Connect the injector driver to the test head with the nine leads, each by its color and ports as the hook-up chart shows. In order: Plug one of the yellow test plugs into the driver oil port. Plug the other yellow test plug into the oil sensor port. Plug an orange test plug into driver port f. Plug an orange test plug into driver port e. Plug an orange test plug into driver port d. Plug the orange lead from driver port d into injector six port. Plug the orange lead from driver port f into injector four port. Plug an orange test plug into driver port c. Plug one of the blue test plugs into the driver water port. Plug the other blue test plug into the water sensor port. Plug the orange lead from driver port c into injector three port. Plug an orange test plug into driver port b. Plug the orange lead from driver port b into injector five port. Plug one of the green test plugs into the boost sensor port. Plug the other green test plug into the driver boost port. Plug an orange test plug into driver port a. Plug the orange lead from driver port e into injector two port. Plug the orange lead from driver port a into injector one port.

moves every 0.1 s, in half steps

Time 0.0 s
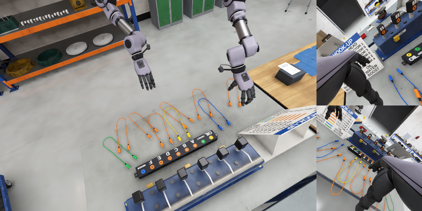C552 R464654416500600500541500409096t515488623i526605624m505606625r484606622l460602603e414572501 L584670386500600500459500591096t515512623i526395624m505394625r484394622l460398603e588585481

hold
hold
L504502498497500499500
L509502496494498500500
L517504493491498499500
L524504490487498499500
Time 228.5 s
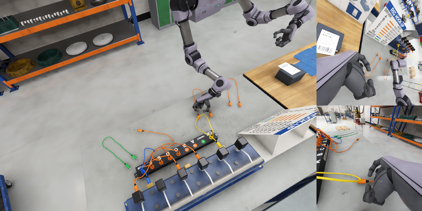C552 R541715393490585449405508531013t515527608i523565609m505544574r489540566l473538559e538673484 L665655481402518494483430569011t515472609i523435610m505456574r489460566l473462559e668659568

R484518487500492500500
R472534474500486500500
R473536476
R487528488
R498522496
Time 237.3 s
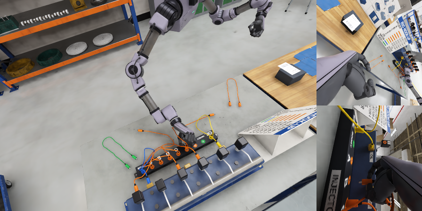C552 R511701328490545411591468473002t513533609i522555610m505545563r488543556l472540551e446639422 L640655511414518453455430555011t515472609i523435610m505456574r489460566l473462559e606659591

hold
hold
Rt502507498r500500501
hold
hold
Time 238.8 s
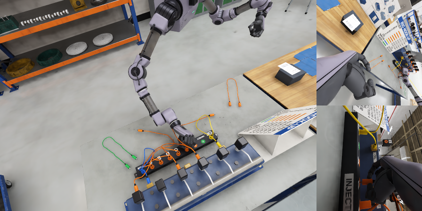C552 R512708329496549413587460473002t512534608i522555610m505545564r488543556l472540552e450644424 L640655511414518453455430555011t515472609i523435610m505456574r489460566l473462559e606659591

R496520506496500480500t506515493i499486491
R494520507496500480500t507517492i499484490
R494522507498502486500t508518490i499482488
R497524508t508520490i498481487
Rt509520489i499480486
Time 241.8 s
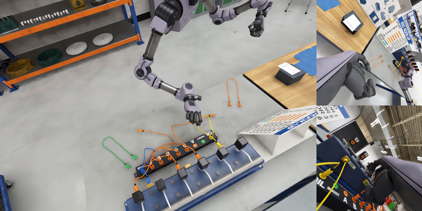C552 R524689355486567427524431432013t516527608i523565610m505543574r489540566l473537560e453662445 L641655511414518453455430555011t515472609i523435610m505456574r489460566l473462559e606659591

R505500507
hold
R497500499500500500500
R500500500
B499500500
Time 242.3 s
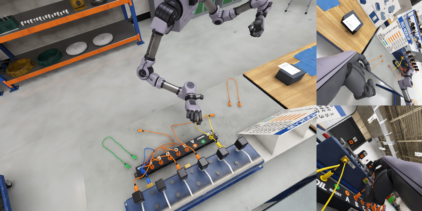C552 R525689356486568428520431431013t516527608i523565610m505543574r489540566l473537560e455663447 L640655511414518453455430555011t515472609i523435610m505456574r489460566l473462559e606659591

B491499500
B477497500
B461494500
B451492500
B447492500
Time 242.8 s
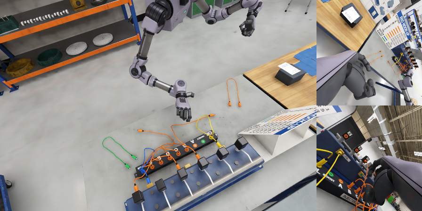C552 R509689363486568428520431431013t516527608i523565610m505543574r489540566l473537560e442664453 L624655518414518453455430555011t515472609i523435610m505456574r489460566l473462559e593659597

B450492500
B460494500
B474496500
hold
hold
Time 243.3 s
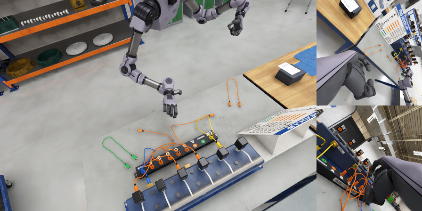C552 R494689369486568428520431431013t516527608i523565610m505543574r489540566l473537560e425663460 L610656524414518452455430555011t515472609i523435610m505456574r489460566l473462559e575659604

hold
hold
hold
hold
hold
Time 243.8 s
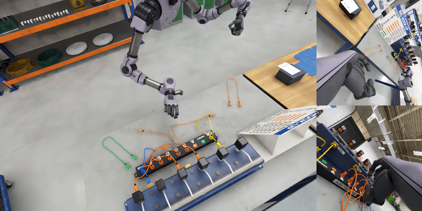C552 R495689369486568428520431431013t516527608i523565610m505543574r489540566l473537560e426663459 L611655523414518453455430555011t515472609i523435610m505456574r489460566l473462559e576659604

R523504508510500487500
R546510518519500473500
R573516526529500460500
R588520531535500453500
R596522534537498453500
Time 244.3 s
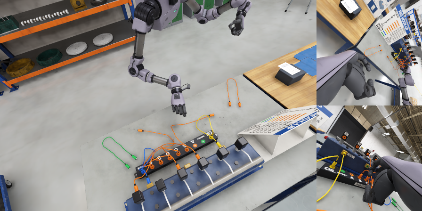C552 R512693375509583445500445416013t516527608i523565610m505543574r489540566l473537560e436670465 L611655523414518453455430555011t515472609i523435610m505456574r489460566l473462559e576659604

R597524536538496455500
R597528536539496458500
R592532536539494463500
R590540535538494467500
R584548533540494471500
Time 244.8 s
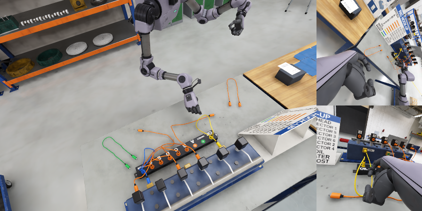C552 R539703386542588478491480402013t516527608i523565610m505543574r489540566l473537560e456677471 L611655523414518453455430555011t515472609i523435610m505456574r489460566l473462559e576659604

R574552528539494478500
R558552522534496484500
R541544516526498489500
R526532511517500495500
R514520507512500497500
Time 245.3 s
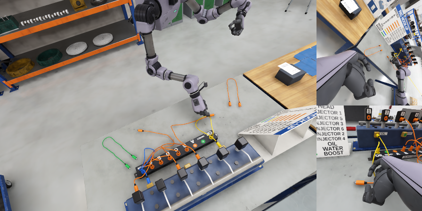C552 R552714392552586501492506401013t516527608i523565610m505543574r489540566l473537560e467678471 L611655523414518453455430555011t515472609i523435610m505456574r489460566l473462559e576659604

R506510504
R502504499502500499500
hold
hold
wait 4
R500498500
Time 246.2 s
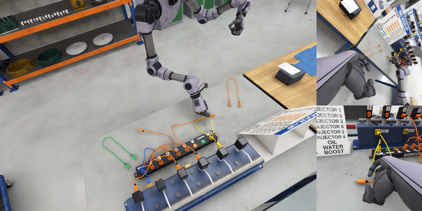C552 R552715392552585502492508401013t516527608i523565610m505543574r489540566l473537560e468678471 L611655523414518453455430555011t515472609i523435610m505456574r489460566l473462559e576659604

hold
hold
hold
R519518488499498507500
R535536479499496513500
R534536482498496512500
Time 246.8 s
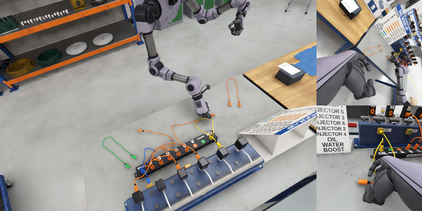C552 R556718390548588503493507400013t516527608i523565610m505543574r489540566l473537560e474677469 L611655523414518453455430555011t515472609i523435610m505456574r489460566l473462559e576659604

R514528492
R500522500
R498516501
R502510499
R502506499
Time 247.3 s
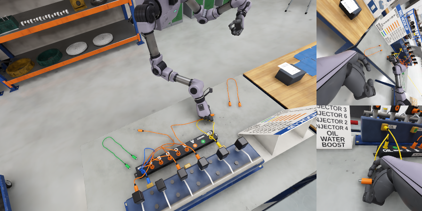C552 R558724389546589503494506400013t516527608i523565610m505543574r489540566l473537560e477677469 L611655523414518453455430555011t515472609i523435610m505456574r489460566l473462559e576659604

hold
hold
Rt500503500i500497500
Rt500504500i500495500
hold
Rt499503500i499495500
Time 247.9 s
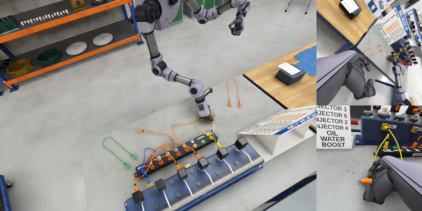C552 R558724389546589502494506400007t516530608i522561610m505543574r489540566l473537560e477677469 L611655523414518453455430555011t515472609i523435610m505456574r489460566l473462559e576659604

Ri499495500
Rt499502501i499495500
Rt500498500i500499499
Rt501507497i500492495m500500498r500500499l500500499
Rt502516493i499485490m500500497r500500497l500500497
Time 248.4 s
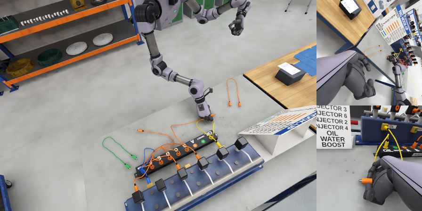C552 R558724389546589503494506400004t516531608i522557609m505543574r489540566l473537559e477677469 L611655523414518453455430555011t515472609i523435610m505456574r489460566l473462559e576659604

Rt503521490i499481487m500500497
Rt503519492i499484490m500500497r500500497
Rt504520490i499482488m500500497r500500497l500500498
Rt504520490m500500497l500500498
Rm500500497r500500497l500500498
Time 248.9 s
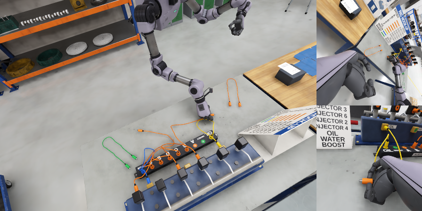C552 R558724389546589503494506400002t515533608i522555608m505543569r489540561l473537556e477677469 L611655523414518453455430555011t515472609i523435610m505456574r489460566l473462559e576659604

Rt504521490m500500497r500501497l500500498
R498488501
R496460502t504520490m500500497r500501498l500501498
R490426496t505518491i499483490m500500497r500501498l500501498
R479400485499504498500t504513494i499487493r500501498l500501498
